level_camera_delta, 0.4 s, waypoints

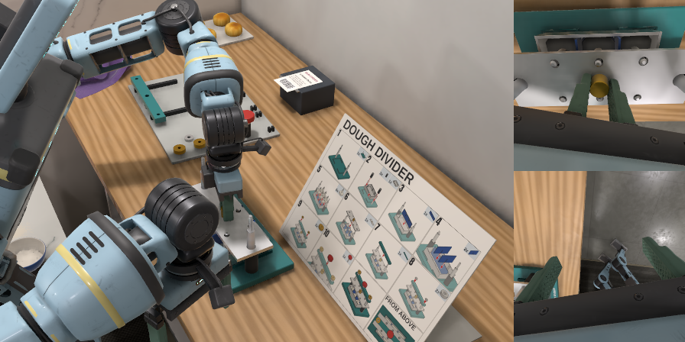R -97 731 593, 0 100 0, -65 0 -76, 110. L -71 875 1002, -1 100 0, 24 1 -97, 23. Base. Camera 1789, -1 61 79, 100 1 0

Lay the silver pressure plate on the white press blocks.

R500500500 L499502500500500500519 B499500500
